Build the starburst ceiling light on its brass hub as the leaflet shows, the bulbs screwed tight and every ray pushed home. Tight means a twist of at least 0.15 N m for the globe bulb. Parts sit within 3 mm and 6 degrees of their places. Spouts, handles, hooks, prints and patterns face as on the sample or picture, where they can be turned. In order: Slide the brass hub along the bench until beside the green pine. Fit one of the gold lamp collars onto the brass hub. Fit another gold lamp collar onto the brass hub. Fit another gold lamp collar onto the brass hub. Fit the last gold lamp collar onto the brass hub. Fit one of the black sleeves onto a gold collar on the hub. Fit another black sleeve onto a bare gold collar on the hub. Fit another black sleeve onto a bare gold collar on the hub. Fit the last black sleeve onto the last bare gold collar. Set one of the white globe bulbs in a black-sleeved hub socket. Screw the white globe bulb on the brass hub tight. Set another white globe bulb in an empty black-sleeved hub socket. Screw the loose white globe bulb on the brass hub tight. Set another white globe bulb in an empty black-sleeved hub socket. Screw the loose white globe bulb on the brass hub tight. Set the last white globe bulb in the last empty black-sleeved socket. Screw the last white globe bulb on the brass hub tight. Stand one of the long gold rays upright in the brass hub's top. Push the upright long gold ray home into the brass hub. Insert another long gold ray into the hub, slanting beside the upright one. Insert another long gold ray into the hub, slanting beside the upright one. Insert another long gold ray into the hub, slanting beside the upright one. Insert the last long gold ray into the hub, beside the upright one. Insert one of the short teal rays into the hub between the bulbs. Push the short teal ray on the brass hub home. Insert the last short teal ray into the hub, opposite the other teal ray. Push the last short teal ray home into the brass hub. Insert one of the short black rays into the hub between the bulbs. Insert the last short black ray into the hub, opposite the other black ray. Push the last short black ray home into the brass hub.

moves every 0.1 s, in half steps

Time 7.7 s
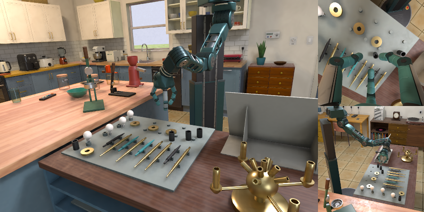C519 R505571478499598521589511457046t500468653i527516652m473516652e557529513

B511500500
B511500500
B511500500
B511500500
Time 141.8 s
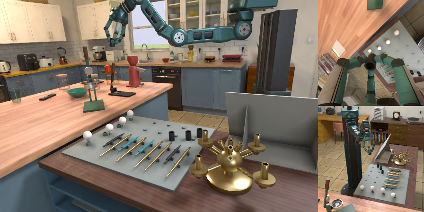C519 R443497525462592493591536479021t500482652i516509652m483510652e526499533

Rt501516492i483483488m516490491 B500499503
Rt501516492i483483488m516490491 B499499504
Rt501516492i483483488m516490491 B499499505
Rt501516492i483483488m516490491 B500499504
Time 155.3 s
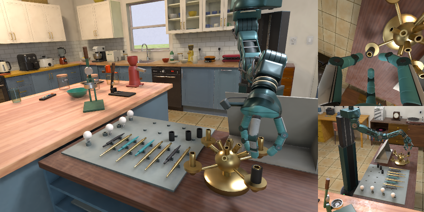C519 R565570374493598482564519574046t500469652i527515652m473515653e596534460

R519460597503532503500
R503478609501532499500
R482496613502528496500
R465510612503526494500
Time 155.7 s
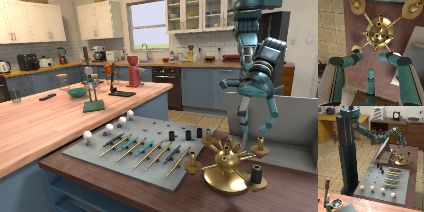C519 R567565396489598484578519559046t500469652i527516652m473516653e599548469

R455520607504528493500
R453526605504530493500
R451530600504530493500
R450534599502528493500
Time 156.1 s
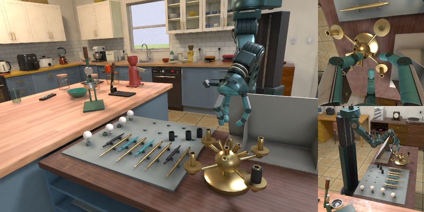C519 R557570418491599487590514542046t500469652i527516652m473516653e595558480

R450536599500526494500
R453538602499526496500
R461536602499526496500
R470534602501528499500
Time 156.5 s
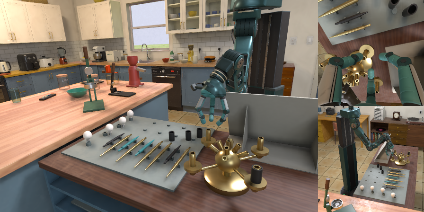C519 R548577439492599487596511524046t500469652i527516652m473516653e593566494

R481534603506532503500
R489534603508536506500
R498538603508536506500
R501544600507534507500
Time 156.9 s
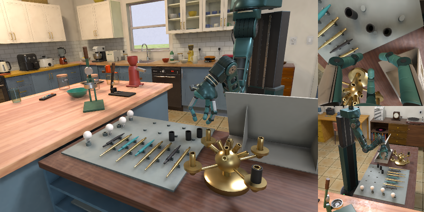C519 R545585461487599494599513500046t500469652i527516652m473516653e597573507

R503552591504530510500
R505556575502524511500
R503554550501514507500
R501544524501506504500
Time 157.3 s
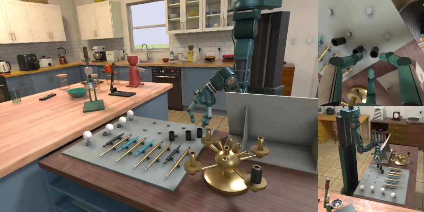C519 R545596477480598498597519483046t500469652i527516652m473516653e606578521

R501526507
hold
hold
hold
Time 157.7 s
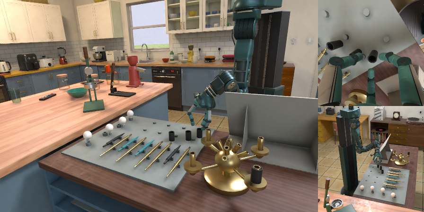C519 R546599478479598498596520482046t500469652i527516652m473516653e607578524

R500506500
R499512499
R499520499
R499524499
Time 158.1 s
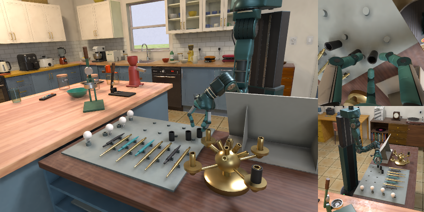C519 R545601478479598498596520483046t500469652i527516652m473516653e608579524

R500528500
R500526500
R500520500
R500514500
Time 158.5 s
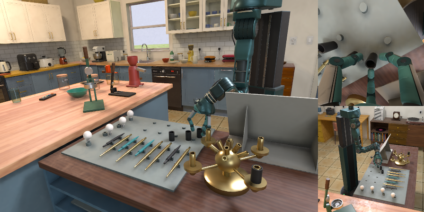C519 R545607478479598499596520483046t500469652i527516652m473516653e609579526

R500508500501500499500
hold
hold
Rt500503500i498499500m503498500
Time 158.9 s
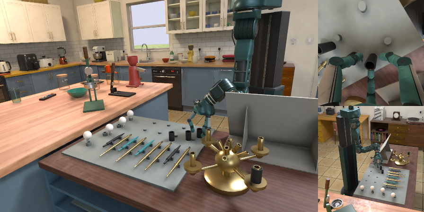C519 R545608478480598499596520483046t500469652i527516652m473516653e609579526

Rt500505500i496498500m505497500
Rt500505500
Rt500505500i496498500m505497500
Rt500505500i496498500m505497500
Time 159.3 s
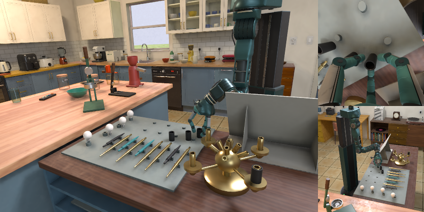C519 R545608478480598499596520483034t500475652i523513652m479512653e609579526

Rt500505500i496498500m505497500
Rt500505500i496498500m505497500
Rt500505500i496498500m505497500
Rt500502500i496498500m501499500
Rt500504498i495497498m506496497
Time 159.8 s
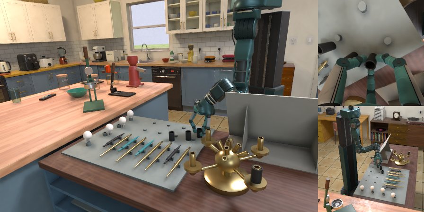C519 R545607478480598499596520483025t500480653i519511653m483510653e609579526

R500500500t500512494i485492492m516491491
R500498500t500519490i478487486m524486484
R500486500t500514493i482490490m520489488
R499468499m519489489
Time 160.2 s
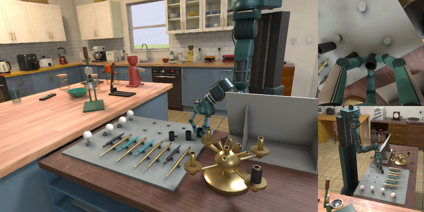C519 R545606478480598499596520483021t500482652i518510652m484509652e609579526

R499448493
R495434483499496499500
R486432456500488497500
R477436431502480496500
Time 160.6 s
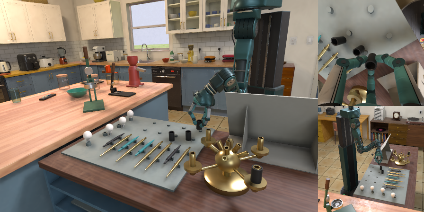C519 R544594474480598498597519486021t500482652i518510652m484509652e603577518

R475440414502476496500
R475442411502474496500
R476442410500472497500
R478442412500472497500
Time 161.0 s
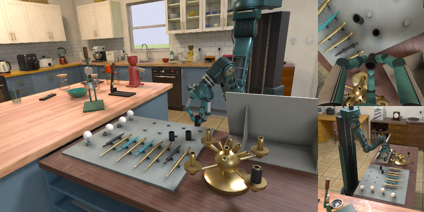C519 R539582455484599496599516505021t500482652i518510652m484509652e593570501

R478442412500472497500
R476442413499470496500t500515493i481489489m520488488
R476440413499470496500
R476440413497470497500
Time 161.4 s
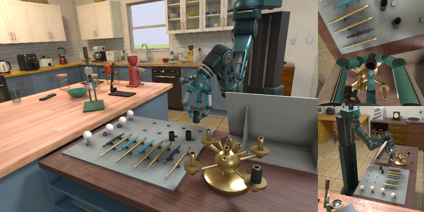C519 R534569436488599494596513526021t500482652i518510652m484509652e584558486

R479442410499468499500t500517492i479488487m522487486
R480450409499466499500t500519490i476487485m525486483
R481472403497466500500i475486484m526485483
R478496400496466501500t500519490
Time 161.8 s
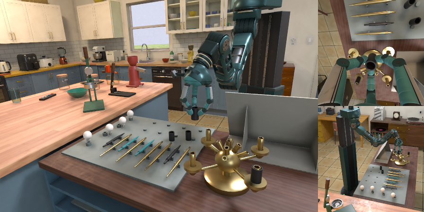C519 R530559419491599491588512545021t500482652i517510652m485509652e578544475

R477514399497468500500
R477522399499472501500
R479536410499478501500
R484548427499482501500
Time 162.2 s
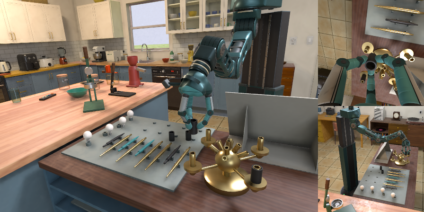C519 R525564396493599490575512565021t500482652i517510652m485509652e574530467

R491550459499490501500
R496544484497496503500
R500530497t500517492i478488487m523487486
Rt500513494i483490490m518489489
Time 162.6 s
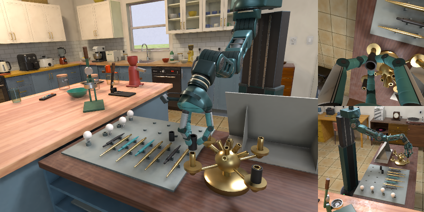C519 R524572390493599489572513569021t500482652i517510652m485509652e574526465

hold
hold
R499508501
R497514500
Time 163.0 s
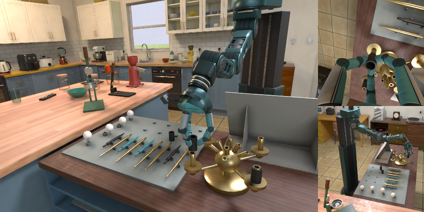C519 R524573390493599488572513568021t500482652i518510652m484509652e574527466

R497518500
R499516499
R500518500
R501520501
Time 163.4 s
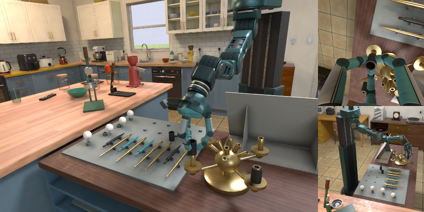C519 R523576390493599488572513568021t500482652i518510652m484509652e574527466

R501526501
R500532500
R500534500
R500532500
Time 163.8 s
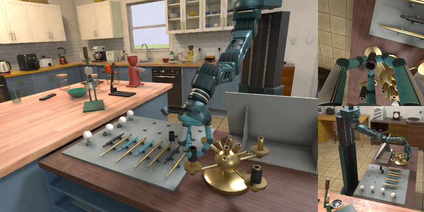C519 R524583390493599488572513568021t500482652i518510652m484509652e574527466

R500524500
R500514500
R500508500499500501500
hold
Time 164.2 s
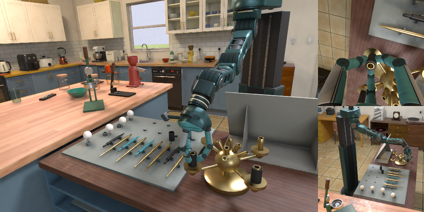C519 R524587390493599488572514568021t500482652i518510652m484509652e574528466

hold
Rt500510496i486492493m514492493
R497502500t500503499i495497498m505497498
Rt500499500i501500500m499500500
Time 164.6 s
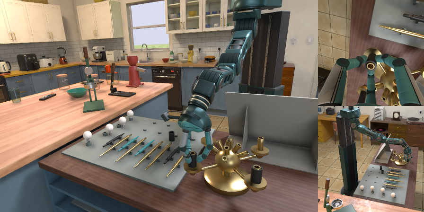C519 R523587390492599488572514568022t500481652i518510652m484509652e574528466

R499500501t500499500
R500488500t500498500i501501500m499501500
R499472501t500498500i502501500m499501500
R497450506t500494500i505503500m494503500
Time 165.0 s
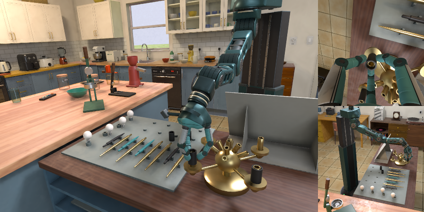C519 R523583391492599488572514568028t500478652i520512652m481511653e574528466

R492438518500502497500t500491500i508505500m491505499
R483444549499506493500t500492500i506503500
R475462581500508489500m495503500
R471478601499510487500
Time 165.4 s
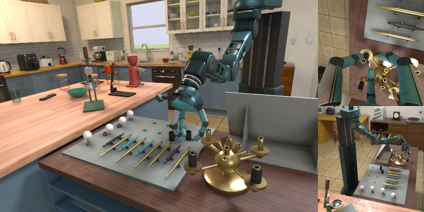C519 R520572402497599487575511565045t500469652i527515652m473515652e572535472

R474486604499512487500
R481498605503516489500
R492508603506520492500
R508526599509522495500
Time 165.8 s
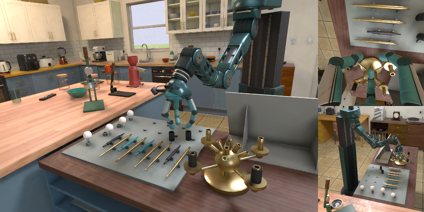C519 R517572424502599488583505555046t500469652i527516652m473516652e569546483

R521540596511522498500
R526544596510520499500
R526542596508520500500
R526542596508520500500
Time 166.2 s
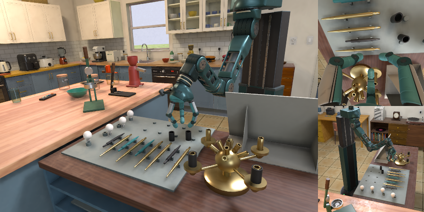C519 R522581444501600494590502543046t500469652i527516652m473516652e575559494

R528542594508520500500
R528542594507520499500
R528542592507518499500
R527544584507516499500
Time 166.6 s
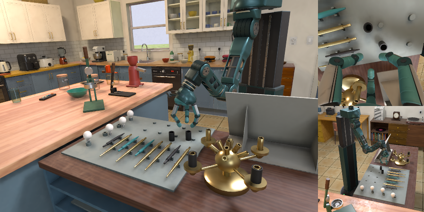C519 R528590464500600498595500530046t500469652i527516652m473516652e584569506

R523544572506514500500
R515544546503510500500
R506540521
R503524506
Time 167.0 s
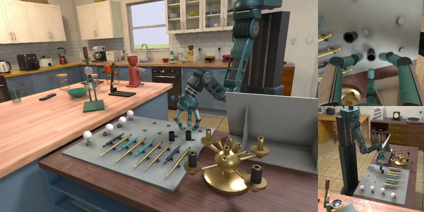C519 R531599473500600500597500524046t500469652i527516652m473516652e591574514

R500508500
hold
hold
R501506501
R501512501
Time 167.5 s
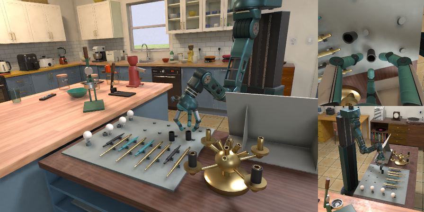C519 R531599473500600500597500524046t500469652i527516652m473516652e591574514

R500520500
R501524499
R501526499
R500524500
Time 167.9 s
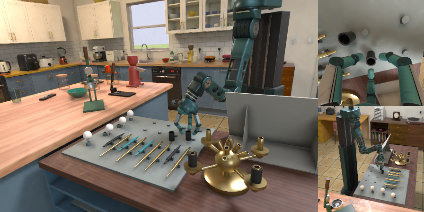C519 R531604473500600500597500524046t500469652i527516652m473516652e593575516

R500520500
R501514501
hold
R500502500
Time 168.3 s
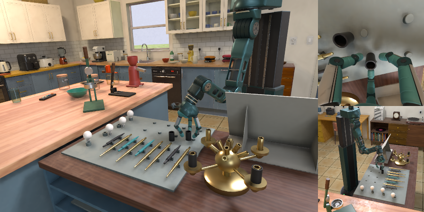C519 R531607473500600500597500524046t500469652i527516652m473516652e594575517

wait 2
Rt500502500i498499500m502499500
Rt500505500i496498500m504498500
hold
Rt500505500i496498500m504498500
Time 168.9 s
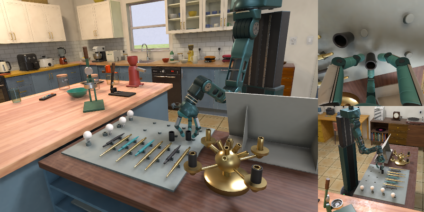C519 R531607473500600500597500524038t500474652i524514652m476514652e594575517

Rt500504500i496498500m504498500
Rt500504500i496498500m504498500
Rt500504500i496498500m504498500
Rt500504500i496498500m504498500
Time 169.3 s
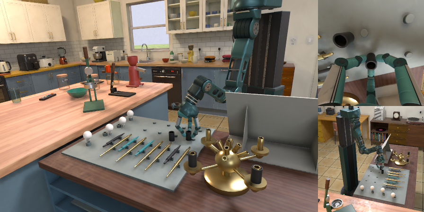C519 R531607473500600500597500524027t500479652i519511652m481511652e594575517

Rt500504500i496498500m504498500
Rt500499500i500500501m504497500
Rt500504498i494497497m506497497
R500498500t500513494i484491491m515491491
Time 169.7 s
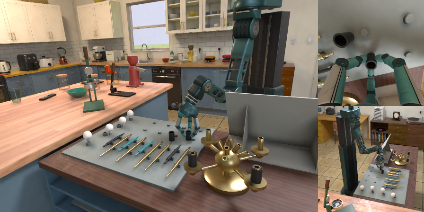C519 R531607473500600500597500524024t500480652i518510652m483510652e594575517

R500486500t500516493i481489489m518490489
R500470500
R503450494
R512436483501498501500t500515493i481489489
